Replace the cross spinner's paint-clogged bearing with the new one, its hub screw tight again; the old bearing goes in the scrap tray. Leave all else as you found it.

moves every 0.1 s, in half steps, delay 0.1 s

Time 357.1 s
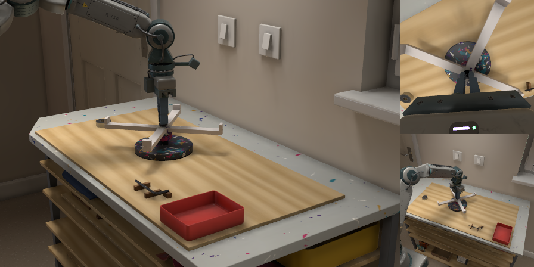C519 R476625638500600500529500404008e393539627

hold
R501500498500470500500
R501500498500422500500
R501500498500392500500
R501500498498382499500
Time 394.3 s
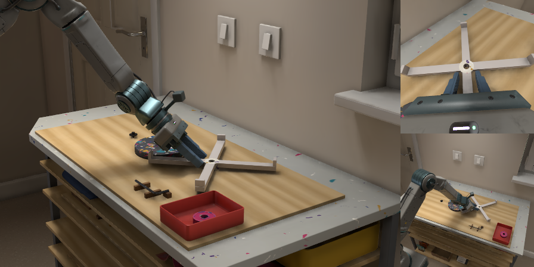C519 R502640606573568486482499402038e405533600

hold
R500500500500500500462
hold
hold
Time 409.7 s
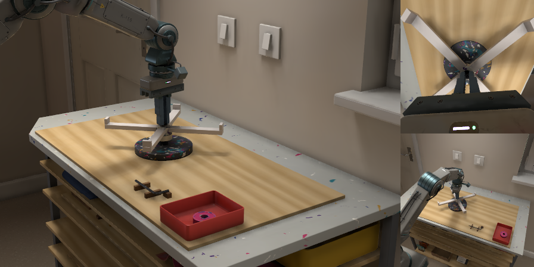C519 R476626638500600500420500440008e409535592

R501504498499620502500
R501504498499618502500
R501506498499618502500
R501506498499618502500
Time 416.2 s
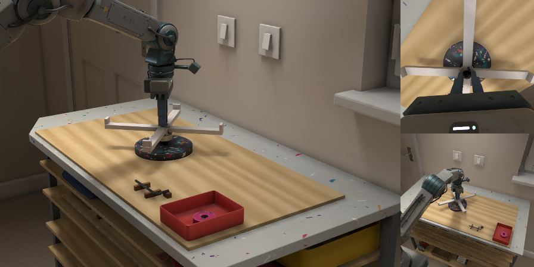C519 R476626638500600499505499400019e412537586

R500500500500434500500
R500500500500476500500
hold
hold
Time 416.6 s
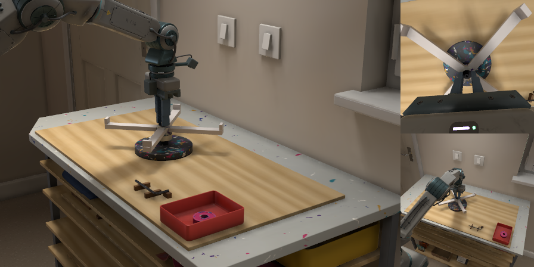C519 R476626638500600500554500416018e414539583

R501500498500502500489
hold
hold
hold
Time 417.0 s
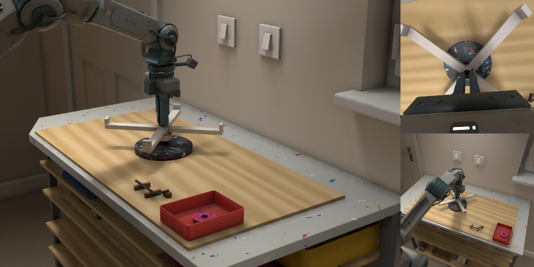C519 R476626638500600500554500416009e414539583

R501500498500510500497
R500502500500552500504
R500502500497596501500
R500502500497616501500
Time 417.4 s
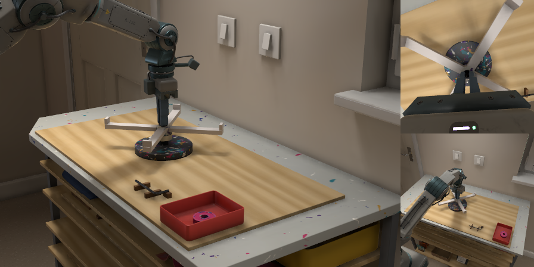C519 R476626638500600500540500408009e414539583

R501502498499618502500
R501502498499618502500
R501502498499620502500
R501502498497620501500
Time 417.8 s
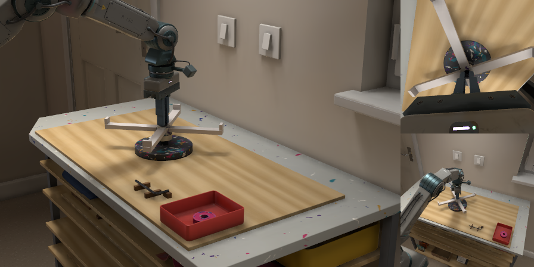C519 R476626638500600500447500415009e410536589

R501502498497618501500
R501502498499618504500
R501502498499620502500
R501502498499620502500
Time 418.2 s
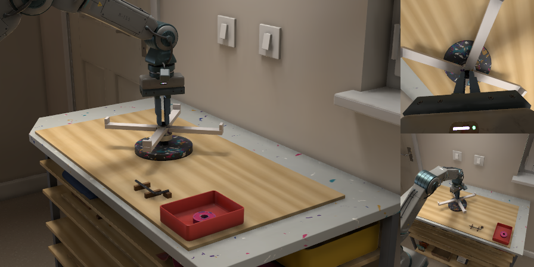C519 R476626638500600500401500486009e407534596

R501502498499618502500
R501502498499618502500
R499502497497618501500
R499502497499618502500
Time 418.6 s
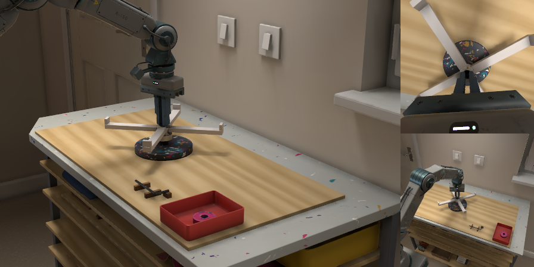C519 R476626638500600500426500567009e404533602

R499502497499620502500
R499502497499620502500
R499502497499618502500
R499502497499618502500
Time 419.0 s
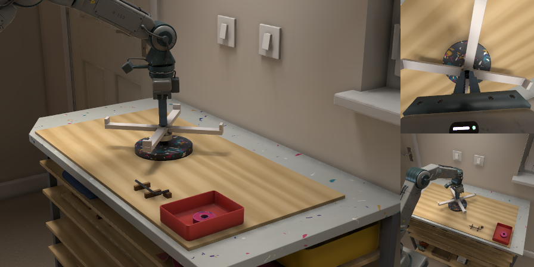C519 R476626638500600500504500600009e401533608

R499502497499618502500
R498502499499618502500
R500502500499620502500
R500502500499620502500
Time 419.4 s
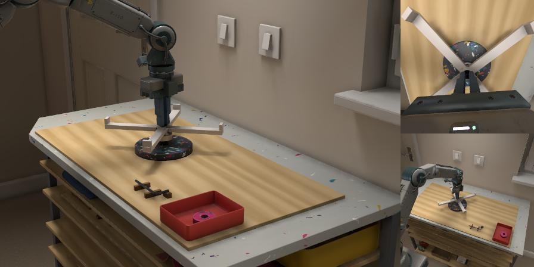C519 R476626638500600500579500561009e398534614

R500502500500618500500
R501502498500618500500
R501502498500618500500
R501502498500618500500
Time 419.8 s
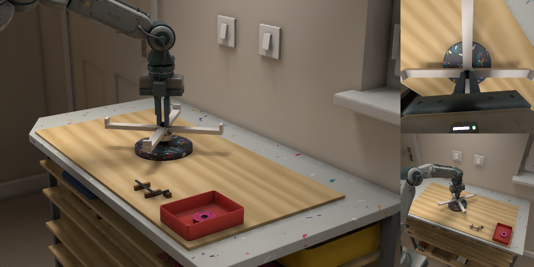C519 R476626638500600500598500479009e396536621

R501502498500620500500
R501502498499620502500
R501502498499608502500
R501502498498566499500
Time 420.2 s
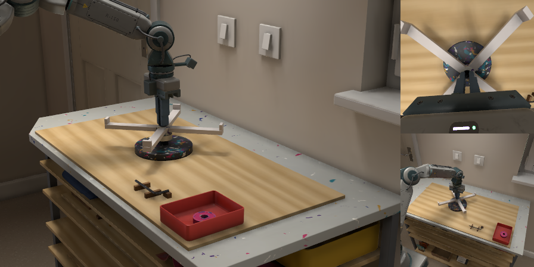C519 R475626638500600500547501412009e394539627

hold
hold
R501502498500500500510
hold
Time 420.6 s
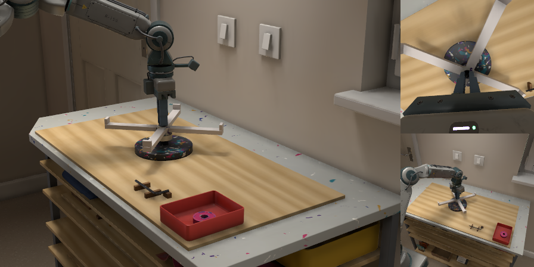C519 R475626638500600500529500404012e393540629

hold
R500500500500468500500
R500498500500422500500
R500496500500392500500
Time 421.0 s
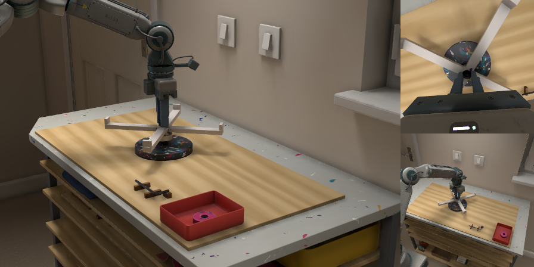C519 R476626638500600500537500407019e393540628

R500496500500382500500
R500498500500380500500
R500498500500380500500
R500498500501382498500
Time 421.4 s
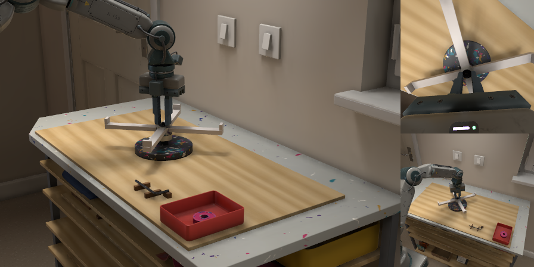C519 R476625637500600500593500464019e395536622

R499500502501382498500
R500500500500382500500
R500500500500382500500
R500500500500382500500
